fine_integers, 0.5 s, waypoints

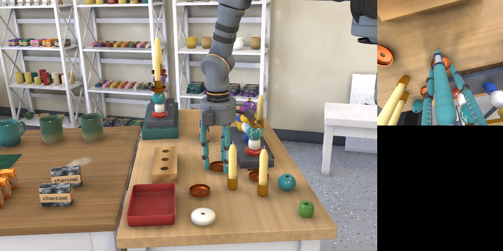R 560 181 16, -1 0 -100, 98 -18 -1, 55. Base. Camera -155 914 519, 71 -61 -35, -66 -75 -3
56029,18081,1563,-24049,-20104,77,5513,0,0,0

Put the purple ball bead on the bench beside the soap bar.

56034,18083,1477,-24044,-20115,59,6732,-9,16,1
